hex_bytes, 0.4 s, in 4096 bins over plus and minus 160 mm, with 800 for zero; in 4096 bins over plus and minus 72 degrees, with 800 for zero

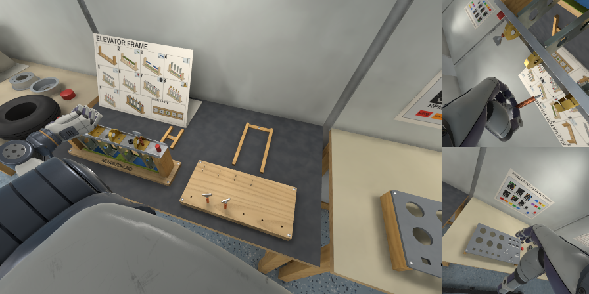R 580 145 -54, 0 100 0, 56 0 83, 96, tips 15 -12 123, 21 106 124, 4 106 125, -13 107 122, -28 104 102. L -442 433 498, -13 2 99, -99 1 -13, 0, tips 18 -36 106, 19 -54 107, 7 -45 63, -11 -43 56, -22 -42 51. Base. Camera 702, 0 79 62, 100 0 0

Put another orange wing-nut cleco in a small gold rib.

80080080080080080000080080080080080080080080080080080080080080080090F8B185D7E27EC7FEFED8017F47FF8008008008008008008038037F4800800800800800800
